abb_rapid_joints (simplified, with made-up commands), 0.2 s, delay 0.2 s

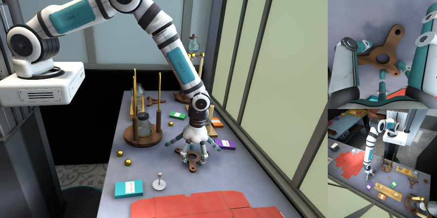R joints 15 58 89 0 33 92, 614 -148 19, 0 0 -100, -30 -95 0, 85, tips 0 -51 146, 113 -37 129, 30 41 146, -30 41 146, -111 -36 130. Torso joints 732. Base. Camera 349 -737 531, 20 88 -43, 98 -20 4
MoveAbsJ [15.1,58.3,89.0,0.4,32.7,92.1], v10, fine, tool0;
g_MoveTo 85.3;
Set_thumb [0.0,-50.7,146.4];
Set_index [113.3,-36.7,128.8];
Set_middle [29.9,40.8,146.4];
Set_ring [-30.1,40.8,146.4];
Set_little [-111.5,-36.3,130.5];
Set_torso [731.8];
Set_base [0.0,0.0,0.0];

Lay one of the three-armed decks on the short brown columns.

MoveAbsJ [15.1,58.9,88.8,0.4,32.2,92.0], v20, fine, tool0;
g_MoveTo 78.4;
Set_thumb [0.0,-45.7,146.4];
Set_index [113.7,-36.5,128.3];
Set_middle [26.9,36.8,146.4];
Set_ring [-27.1,36.8,146.4];
Set_little [-112.5,-36.3,129.5];
Set_base [0.0,-0.1,0.0];
